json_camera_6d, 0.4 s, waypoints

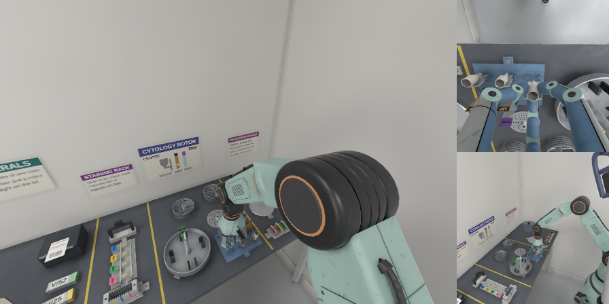R 11 341 660, 0 87 50, -100 -1 2, 14, tips 0 -15 146, 13 8 146, -13 7 146. Base. Head -5 30. Camera 720, 0 -87 -49
{"arm": {"position": [0.011, 0.341, 0.660], "rotation": [-0.026, 0.495, -0.868, -1.000, -0.012, 0.023], "gripper": 0.014, "thumb": [0.000, -0.015, 0.146], "index": [0.013, 0.008, 0.146], "middle": [-0.013, 0.007, 0.146]}, "base": [0.000, 0.000, 0.000], "head": [-0.088, 0.517]}

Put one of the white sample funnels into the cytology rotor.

{"arm": {"position": [-0.045, 0.305, 0.613], "rotation": [0.454, 0.436, -0.777, -0.891, 0.223, -0.396], "gripper": 0.000, "thumb": [0.000, -0.003, 0.141], "index": [-0.002, -0.001, 0.138], "middle": [0.001, -0.001, 0.138]}, "base": [0.000, 0.000, 0.000], "head": [-0.088, 0.517]}
